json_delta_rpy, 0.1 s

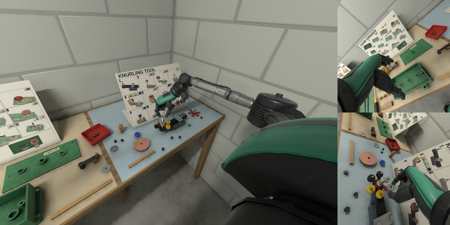R 531 -370 940, 0 1 -100, 60 80 0, 10, tips 15 29 124, 15 64 125, 7 44 66, -10 42 59, -21 40 54. L 439 264 1102, 0 0 -100, -100 0 0, 96, tips 15 12 123, 21 -106 124, 4 -106 125, -13 -107 122, -28 -104 102. Base. Head -38 34. Camera 102 -54 1367, 61 -50 -61, -61 -79 4

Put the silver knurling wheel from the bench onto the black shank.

{"right": {"position": {"x": 0.1, "y": -0.1, "z": -0.9}, "grip": 0.00}}
